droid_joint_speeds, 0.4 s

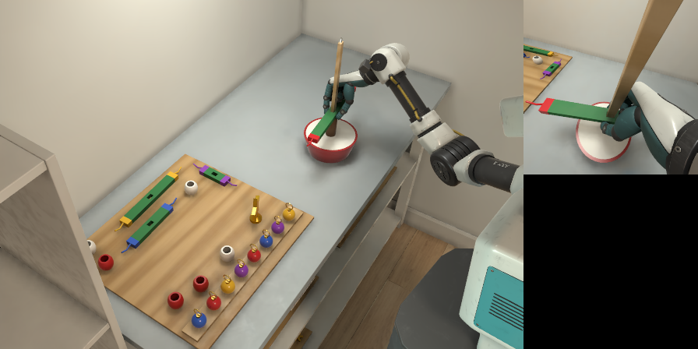R joints 55 25 74 45 -87 6, 663 -334 142, -1 42 -91, 100 2 0, 15, tips 15 24 124, 16 63 127, 6 45 65, -10 42 57, -22 41 52. Torso joints 247. Base. Camera -2 678 1074, 48 -52 -70, -74 -68 0

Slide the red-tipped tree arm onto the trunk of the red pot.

[-0.02, 0.00, -0.01, 0.00, 0.02, -0.01, 1.00, 0.000, 0.000, 0.000, 0.000, 0.000, 0.000, 0.000, 0.000, 0.000, 0.000, 0.000, 0.000, 0.000, 0.000, 0.000, 0.000, 0.000, 0.000, 0.000]
